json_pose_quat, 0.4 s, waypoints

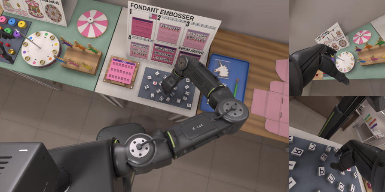R 322 -390 46, 0 0 -100, -58 81 0, 13, tips 12 21 104, 13 57 105, 5 37 62, -8 34 56, -18 33 50. L 511 203 350, 0 0 -100, -100 0 0, 81, tips 13 10 103, 18 -89 104, 3 -90 105, -11 -90 102, -24 -88 86. Base. Camera 140 -239 909, 20 -2 -98, -17 -99 -1
{"right": {"position": [0.322, -0.390, 0.046], "rotation": [0.002, 0.305, -0.952, 0.000], "gripper": 0.013, "thumb": [0.012, 0.021, 0.104], "index": [0.013, 0.057, 0.105], "middle": [0.005, 0.037, 0.062], "ring": [-0.008, 0.034, 0.056], "little": [-0.018, 0.033, 0.050]}, "left": {"position": [0.511, 0.203, 0.350], "rotation": [0.000, 0.707, -0.707, -0.001], "gripper": 0.081, "thumb": [0.013, 0.010, 0.103], "index": [0.018, -0.089, 0.104], "middle": [0.003, -0.090, 0.105], "ring": [-0.011, -0.090, 0.102], "little": [-0.024, -0.088, 0.086]}, "base": [0.000, 0.000, 0.000]}

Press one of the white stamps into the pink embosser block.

{"right": {"position": [0.307, -0.403, 0.049], "rotation": [-0.002, 0.287, -0.958, 0.000], "middle": [0.005, 0.037, 0.061], "ring": [-0.008, 0.034, 0.055], "little": [-0.018, 0.033, 0.049]}, "left": {"position": [0.510, 0.203, 0.350]}}
